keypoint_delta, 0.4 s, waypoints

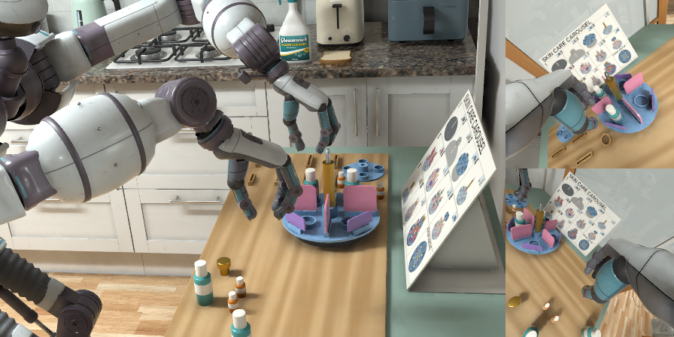R -29 598 1105, 0 100 0, 99 0 15, 28, tips 22 34 153, 34 82 155, 9 82 155. L 80 644 1483, 2 100 -1, -95 3 31, 28, tips 22 -34 154, 34 -82 155, 9 -82 155. Base. Camera 821, -4 42 90, 100 8 0

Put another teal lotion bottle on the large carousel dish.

R375573525510501502500499503t500500500i500499500m500500500 L532446656507498527489500481t500501500i500500500m500500500 B500500500
